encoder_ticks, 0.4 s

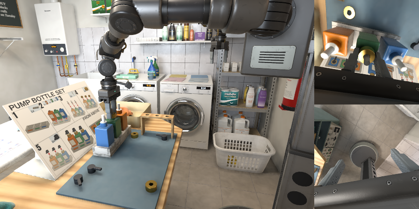R joints 135 54 -129 139 -71 16 -166, 370 -350 331, 0 0 -100, -42 -91 0, 110. L joints 96 31 -126 71 -61 15 -28, 608 361 150, -1 1 -100, -35 94 1, 36. Torso joints 877. Base. Camera -2 883 453, 54 -78 -32, -82 -57 -1
3579,2657,583,3624,1240,2230,158,110,3139,2401,613,2856,1358,2216,1735,36,877,0,0,2048

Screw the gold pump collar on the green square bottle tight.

3581,2657,583,3624,1239,2232,158,110,3143,2397,603,2856,1360,2221,1123,26,876,0,0,2048
